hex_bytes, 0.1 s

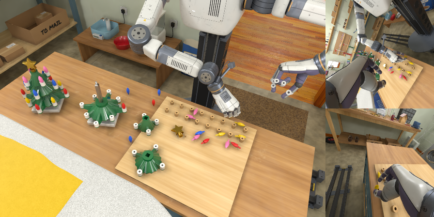R 305 792 694, 29 94 18, 53 0 -85, 14, tips 15 26 125, 15 67 125, 7 43 74, -10 40 66, -22 39 60. L 378 539 557, -27 94 -22, 67 1 -74, 11, tips 15 -29 125, 15 -65 126, 6 -43 74, -10 -40 66, -22 -39 60. Base. Camera 843, 0 74 67, 100 0 0

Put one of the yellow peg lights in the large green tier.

7F07FD81E800800800DB5800800800800800800800800800800800800800800800800800800800800800E37800800800800800800800800800800800800800800800800800800
